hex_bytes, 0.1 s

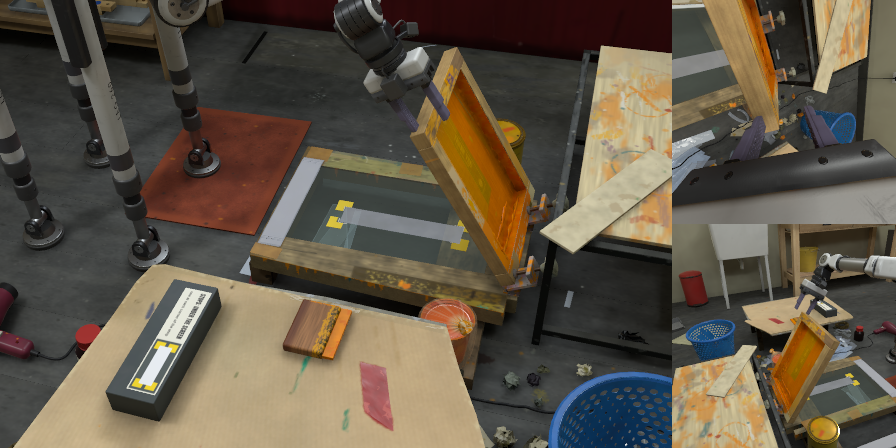R 118 873 1199, 52 84 -16, 79 -54 -27, 55. Base. Camera 1359, -3 68 73, 100 5 0

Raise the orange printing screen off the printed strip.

8019208378278057F967A800800800
